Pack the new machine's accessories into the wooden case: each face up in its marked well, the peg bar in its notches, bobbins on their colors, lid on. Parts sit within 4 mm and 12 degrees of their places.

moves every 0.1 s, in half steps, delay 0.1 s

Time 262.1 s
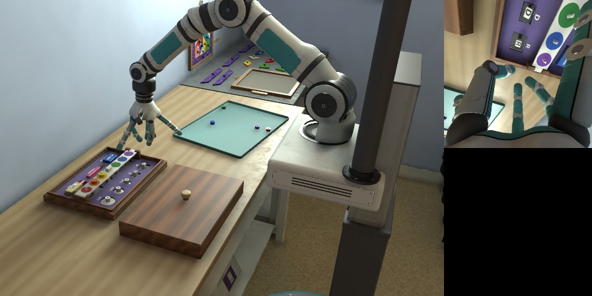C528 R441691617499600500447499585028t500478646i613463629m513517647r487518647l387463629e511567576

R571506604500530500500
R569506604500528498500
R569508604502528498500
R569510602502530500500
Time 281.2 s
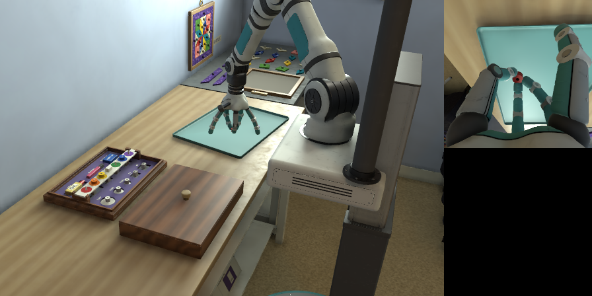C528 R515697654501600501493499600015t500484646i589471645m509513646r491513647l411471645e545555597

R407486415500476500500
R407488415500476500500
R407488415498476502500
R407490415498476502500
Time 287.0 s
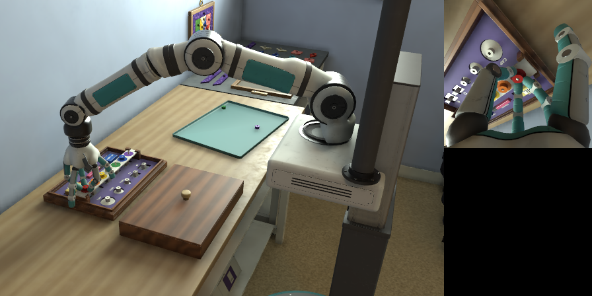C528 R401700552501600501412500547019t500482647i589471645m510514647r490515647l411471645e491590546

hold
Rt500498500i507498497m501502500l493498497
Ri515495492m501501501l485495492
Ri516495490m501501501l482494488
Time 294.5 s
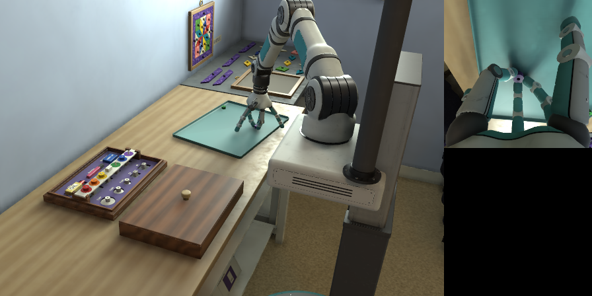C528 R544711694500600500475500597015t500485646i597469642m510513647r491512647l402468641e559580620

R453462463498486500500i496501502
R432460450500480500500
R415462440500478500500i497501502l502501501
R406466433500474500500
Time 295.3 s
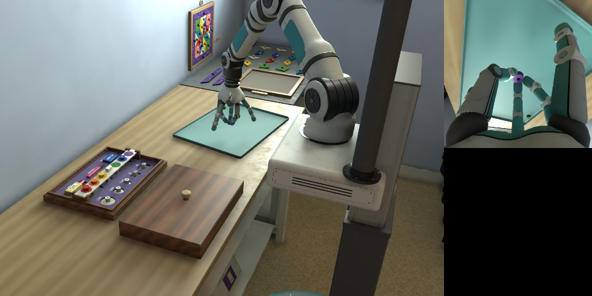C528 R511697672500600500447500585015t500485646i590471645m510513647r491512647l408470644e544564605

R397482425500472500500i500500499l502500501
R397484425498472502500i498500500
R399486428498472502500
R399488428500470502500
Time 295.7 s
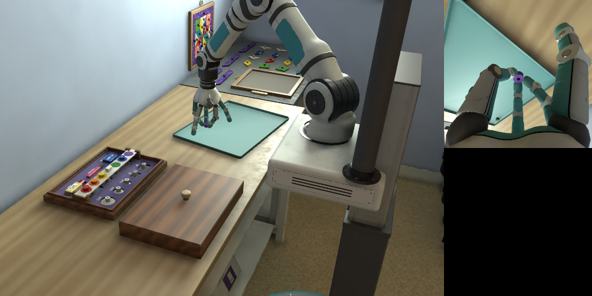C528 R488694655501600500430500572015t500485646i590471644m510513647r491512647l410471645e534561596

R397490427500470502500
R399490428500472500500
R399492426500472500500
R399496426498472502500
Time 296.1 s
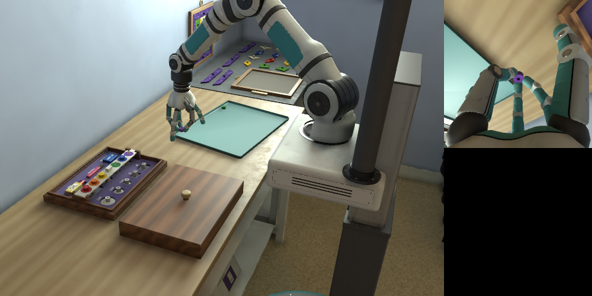C528 R466691640501600500416500554015t500485646i589471645m510513647r491512647l410471645e523563588

R399498428498472502500
R399500430500472502500
R403502430500472502500
R416506438500476502500
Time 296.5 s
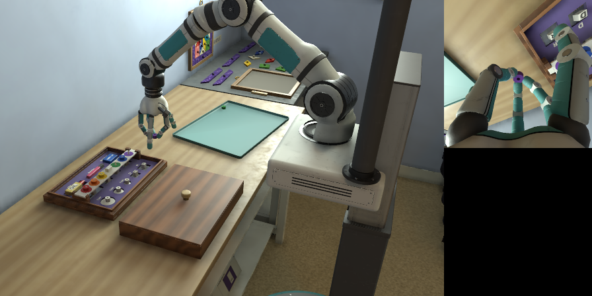C528 R443691624500600500406500535015t500485646i589471645m510513647r491512647l410471645e513568580

R430510450500480502500
R450512465500486502500
R467512475500490502500
R482512487
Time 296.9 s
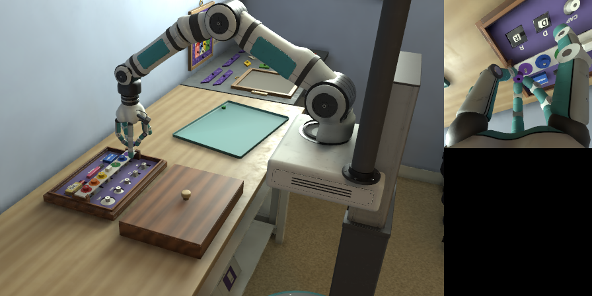C528 R427694612500600500402500520015t500485646i589471645m510513647r491512647l410471645e505576575

R493510493500498500500
hold
hold
hold
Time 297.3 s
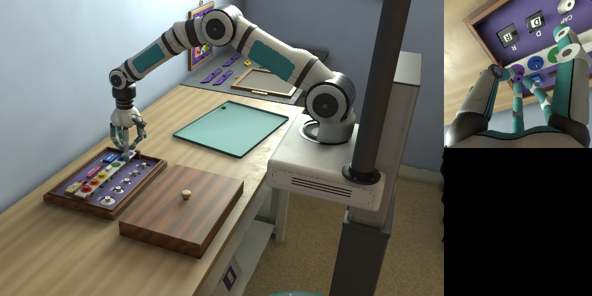C528 R424696610500600500402500517015t500485646i589471645m510513647r491512647l410471645e503579574

hold
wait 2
R503502505500500502500
R503506506499500504500
R503512505
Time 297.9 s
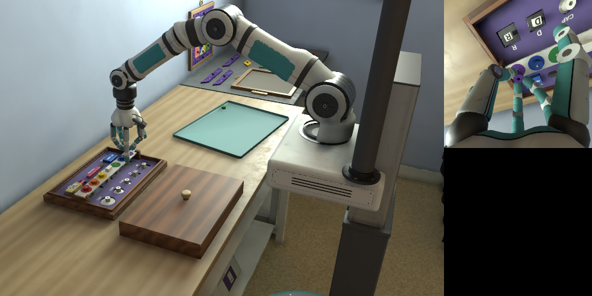C528 R424696611499600500402499518015t500485646i589471645m510513647r491512647l410471645e503579574

R504514501
R502514500
R502512500
hold
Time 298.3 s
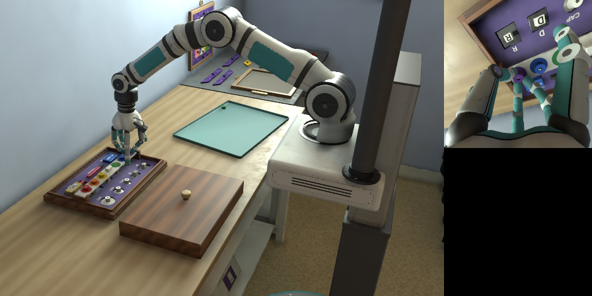C528 R424700611499600500402499518015t500485646i589471645m510513647r491512647l410471645e502581575

hold
hold
Rt500505497m497496497r503496497
Rt500499500m500499500r500499500
Rm500501500r500501500
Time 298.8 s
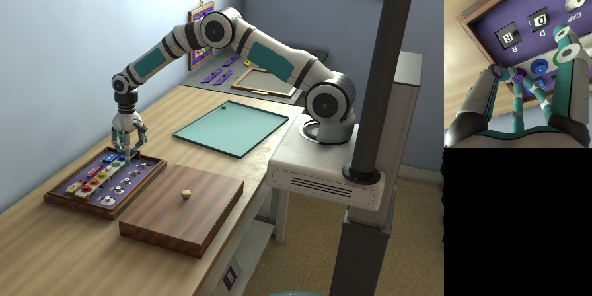C528 R424700611499600500402499518016t500484647i589471645m510514647r491513647l410471645e502581575

Rm500501500r500501500
Rt500500499m500501500r499501500
Rt500499500i502500499m501501500r499501500l499500499
Rt500496500i503499499m502503500r497504500l497499499
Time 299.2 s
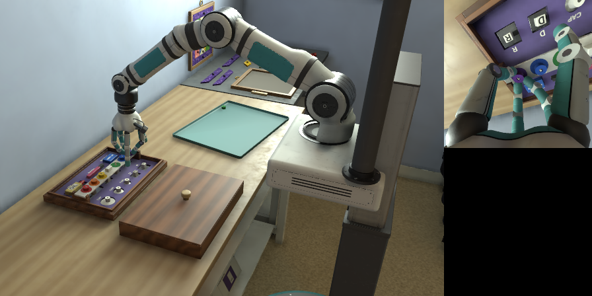C528 R424700611499600500402499518019t500483646i589471645m511515647r490514647l410471645e502581575

Rr498503500
Ri509497495m501501500l491497495
Ri513496492l490497493
Ri513496492l490497493
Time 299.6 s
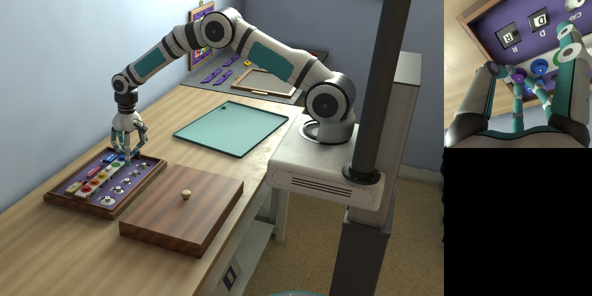C528 R424700611499600500402499518026t500479647i595469642m512517647r488517647l404469642e502581575

Ri511497492l489497492
Ri509497493l489497491
Ri507498494l492497493
hold
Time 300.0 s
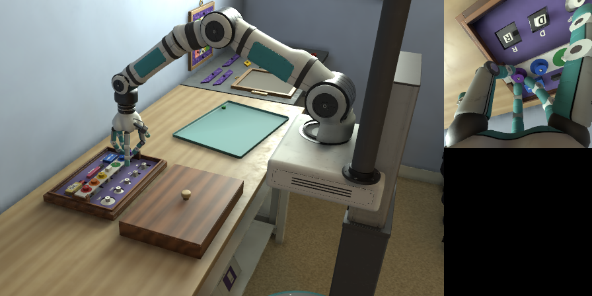C528 R424700611499600500402499518026t500479647i610464632m512517647r487517647l391465632e502581575

R502494500
R502484500l499500499
R507470507
R515456520
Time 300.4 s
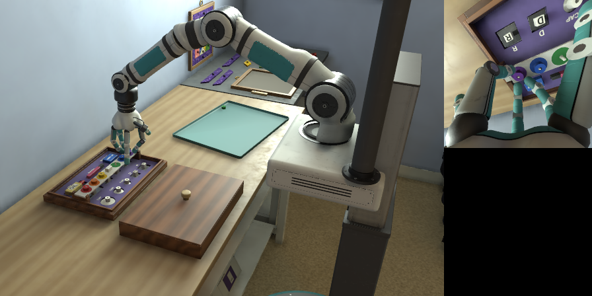C528 R424698611499600500402499518026t500479647i612464629m512517647r487517647l388463630e502580575

R529452542
R543456566498500498500
R547466571
R537478555
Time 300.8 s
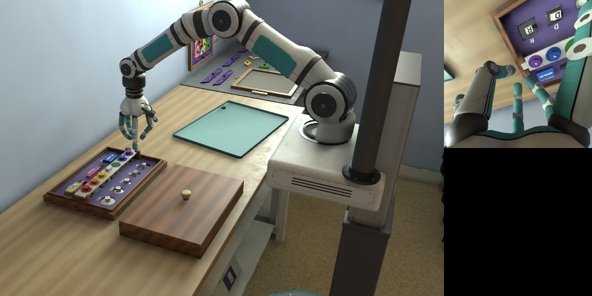C528 R431689622499600500402499518026t500479647i612464629m512517647r488517647l388464629e507575578

R524490532
hold
R502498502
R502498500
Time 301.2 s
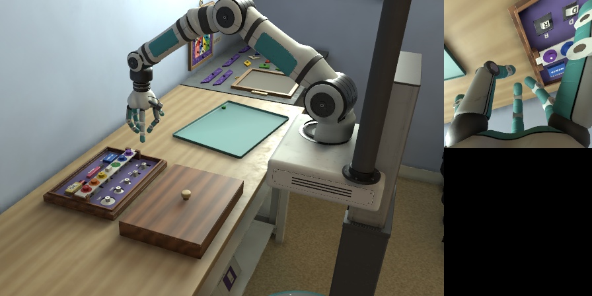C528 R435687628499600499402500518026t500479647i612464629m512517647r488517647l388464629e510573582

hold
B500496500
B500486500
B501471500
B501458500
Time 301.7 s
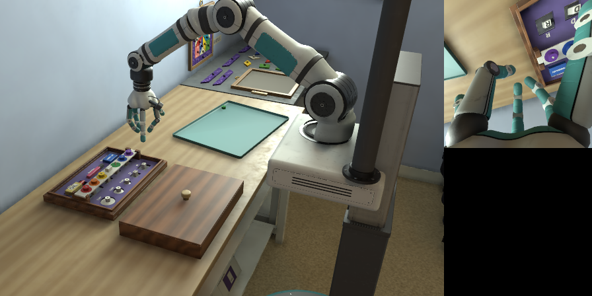C528 R435687629500600500402500518026t500479647i612464629m512517647r488517647l388464629e511573584

B501448500
B501443500
B501444500
B501449500
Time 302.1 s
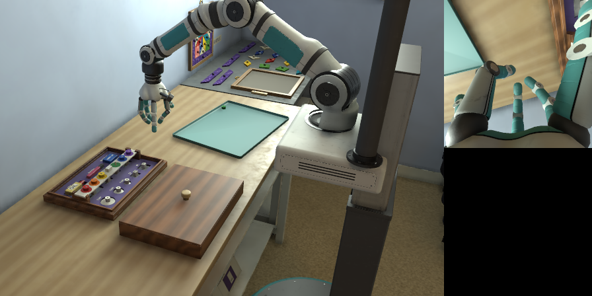C528 R443687651500600499402500518026t500479647i612464629m512517647r488517647l388464629e519573604

B501458500
B501471501
B500486500
hold
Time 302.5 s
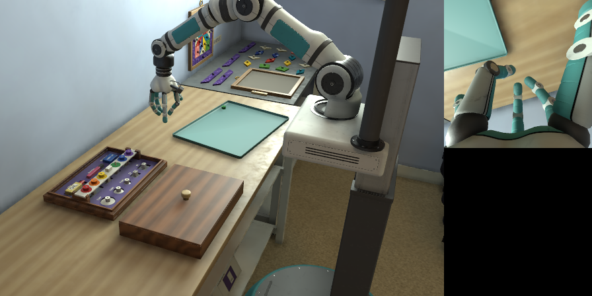C528 R450687669499600499402500518026t500479647i612464629m512517647r488517647l388464629e525573622

hold
hold
hold
hold
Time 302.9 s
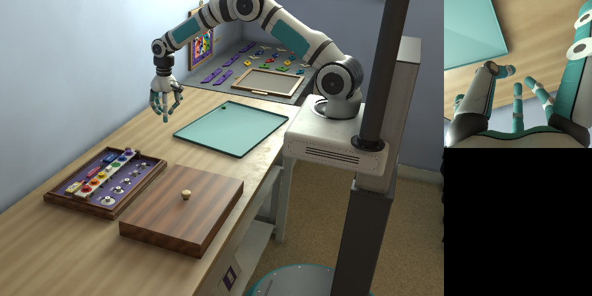C528 R450687668500600500402500518026t500479647i612464629m512517647r488517647l388464629e525573622

hold
hold
R509492507500508500500
R518486519500518500500t500499500m501501500r500501500
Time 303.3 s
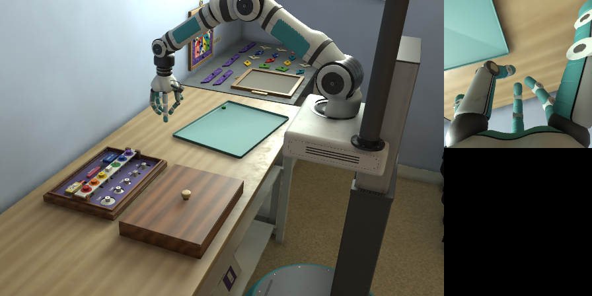C528 R450687669500600499402500518026t500479647i612464629m512517647r488517647l388464629e525573622

R531486539500532500500
R545494555500546500500
R560504575500564500500
R571512588500576500500
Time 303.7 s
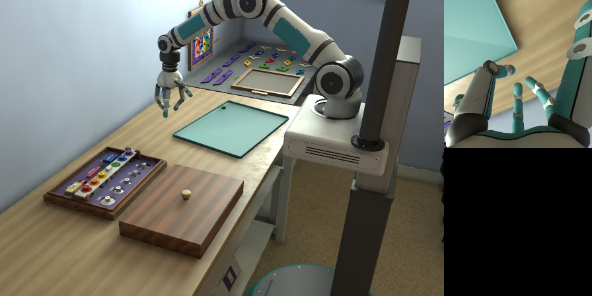C528 R456685676499600500409500540028t500478647i612464629m513518647r488518647l388464629e529571626

R580516596500584500500
R581520600500588500500
R581522600500588500500
R581524600500588498500
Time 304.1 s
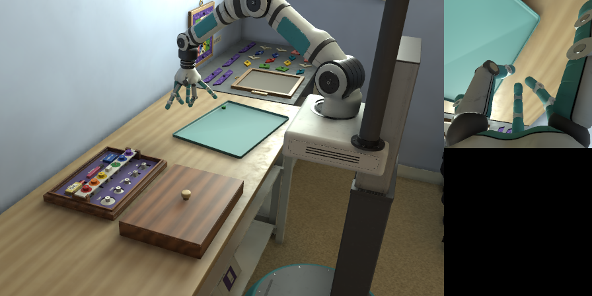C528 R472689697499600500450500586028t500478647i612464629m513518647r488518647l388464629e536574636

R581526600502588498500
R579530600502588500500
R580532598502588500500
R578534595500586500500
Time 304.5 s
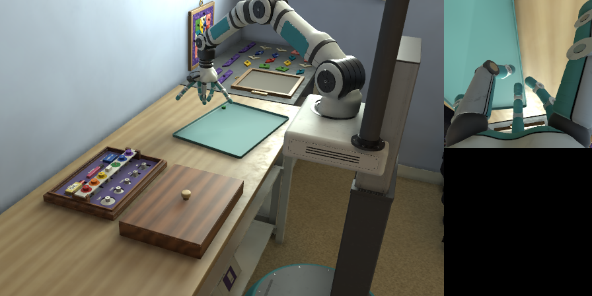C528 R490695720500600500515500599028t500478647i612464629m513518647r488518647l388464629e543583648

R569532584500576500500
R557530570502562500500
R543526552502548498500
R532522535502534498500
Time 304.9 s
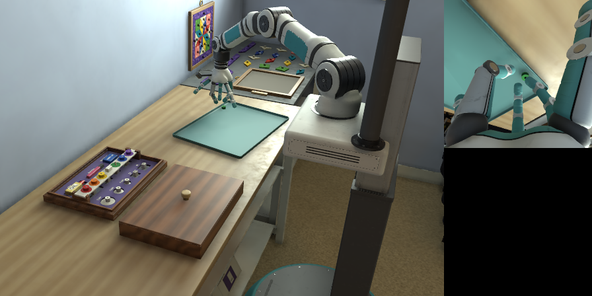C528 R505703739499600500567501574028t500478647i612464629m513518647r488518647l388464629e550597658

R518516519502518500500
R507510509502508500500
R502506500
hold
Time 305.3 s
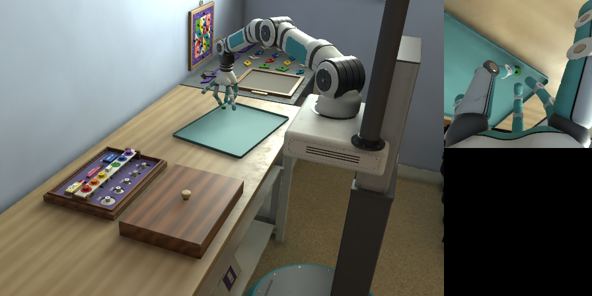C528 R509707744500600500579500562028t500478647i612464629m513518647r488518647l388464629e552605660

R502498498500500500500
R502496498
hold
R501498496
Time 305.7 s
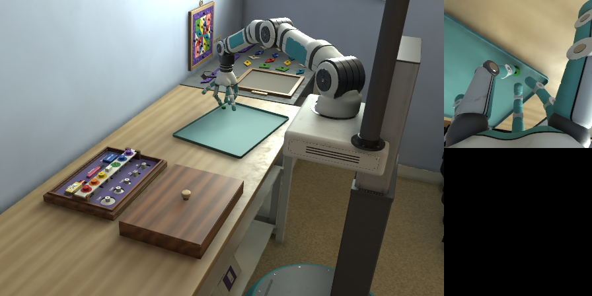C528 R510708745500600500579500561028t500478647i612464629m513518647r488518647l388464629e552605660

R499506492
R497512490
R497514492
R499514494
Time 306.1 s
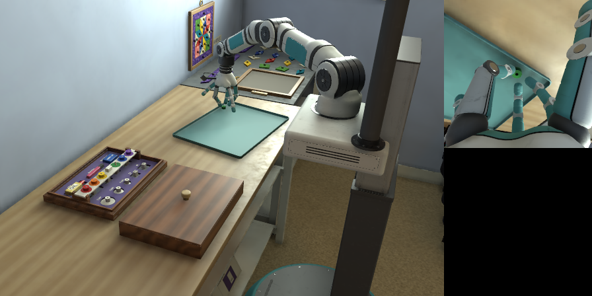C528 R509709744500600500579500561028t500478647i612464629m513518647r488518647l388464629e551605660

R501510496
R502506498
hold
hold
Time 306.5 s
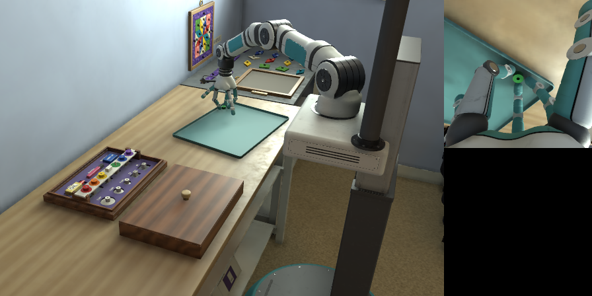C528 R509712743500600500579500561027t500478647i612464629m513518647r487517647l388464629e551607660

R500500498t500502500m498499500r501498500
Rt500505500m497496500r503496500
Rt500505500m497496500r503496500
Rt500505500m497496500r503496500
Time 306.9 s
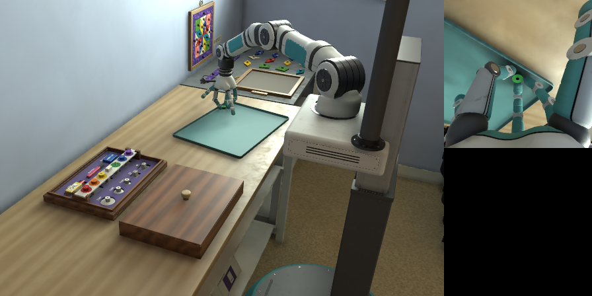C528 R509712744500600500579500561021t500481647i612464629m511516647r489515647l388464629e551608660

Rt500505500m497496500r503496500
Rt500500499m497495500r500500499
Rt500504497i499500501m498497497r503496497l500500501
Rt500509495i496501504m496495496r505493496l504501503
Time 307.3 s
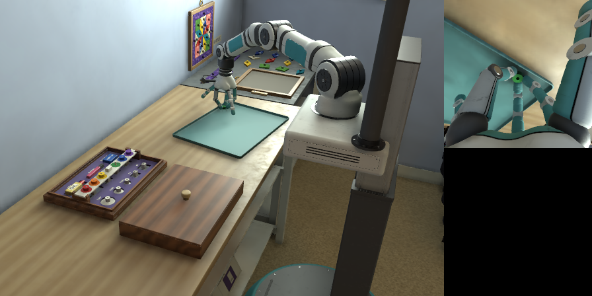C528 R509712744500600500579500561017t500483647i612464629m509513648r490513647l388464629e551607660

Rt500513494i494502505m495493495r507492495l506502505
Ri494502505m495493495r506492495l506502505
Rt500511494i494502505l506502505
Ri494502505m495492495l506502505
